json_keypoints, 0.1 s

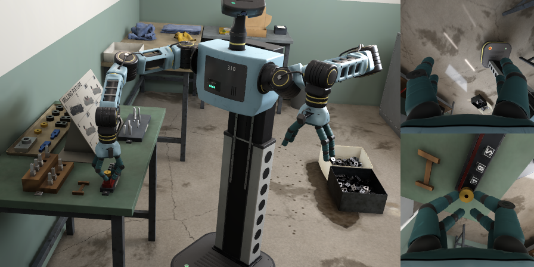R 570 -140 72, 0 0 -100, -89 46 0, 23, tips 18 -21 131, 19 18 131, -19 13 130, -19 -13 130. L 329 473 318, 0 0 -100, 0 -100 0, 112, tips 19 66 131, 19 -66 131, -19 -66 131, -19 66 131. Base. Camera 1428 949 867, -71 -57 -41, -64 76 5
{"right": {"points": [570.2, -140.2, 192.2, 589.4, -150.1, 72.2, 551.3, -130.6, 72.1], "thumb": [18.2, -21.1, 130.8], "index": [18.6, 18.0, 130.8], "middle": [-18.6, 12.9, 129.6], "ring": [-18.6, -12.7, 129.6]}, "left": {"points": [329.5, 473.0, 437.7, 329.2, 407.0, 317.8, 329.2, 538.7, 317.6], "thumb": [18.6, 66.1, 131.0], "index": [18.6, -66.2, 131.0], "middle": [-18.6, -66.2, 131.0], "ring": [-18.6, 66.1, 131.0]}, "base": [0.0, 0.0, 0.000]}

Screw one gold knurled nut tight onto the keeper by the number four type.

{"right": {"points": [566.3, -138.3, 192.7, 583.8, -143.0, 72.7, 548.8, -134.2, 72.7], "thumb": [18.2, -16.1, 129.8], "index": [18.6, 11.0, 128.8], "middle": [-18.6, 7.9, 128.6], "ring": [-18.6, -7.7, 128.6]}, "left": {"points": [329.2, 473.3, 437.6, 329.0, 407.4, 317.7, 329.0, 539.1, 317.6]}}
